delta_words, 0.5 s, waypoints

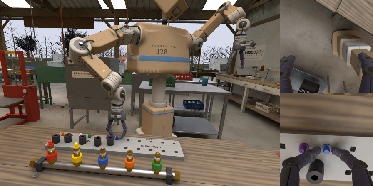R -107 397 674, 0 100 0, 100 0 -7, 21, tips 0 -19 146, 0 18 147. L 602 14 904, 0 100 0, -90 0 -44, 126, tips 0 75 146, 0 -74 147. Base. Camera 1275, 1 23 97, 100 -4 0

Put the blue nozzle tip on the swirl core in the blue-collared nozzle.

R right 0 close 21t500507500i500493500 L right 0 B500500500
